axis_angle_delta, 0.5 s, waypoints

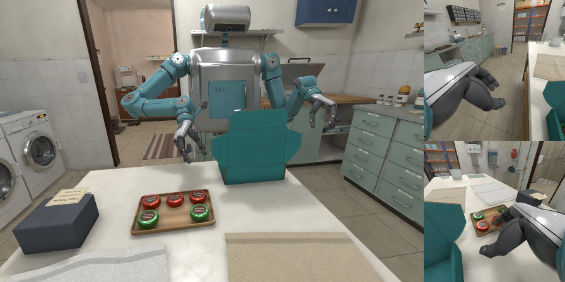R 511 -192 104, 45 46 -77, 71 -70 0, 41, tips 15 8 125, 15 85 125, 6 43 74. L 479 279 175, 45 -43 -78, -77 -64 -8, 32, tips 15 -23 125, 21 -70 125, 4 -70 125. Base. Camera 1116 -210 384, -93 11 -35, 13 99 -2

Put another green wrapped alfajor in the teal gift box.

right position: 11.3 -3.9 -0.8; rotation: 0.02 0.04 1.00 2.7; thumb: 0.0 0.0 0.0; index: 0.0 0.0 0.0; middle: 0.0 0.0 -0.1
left position: 0.0 0.0 -0.1; rotation: 0.44 0.75 0.49 0.1; gripper: 3.1; index: 0.0 0.1 0.0; middle: 0.0 0.0 0.0
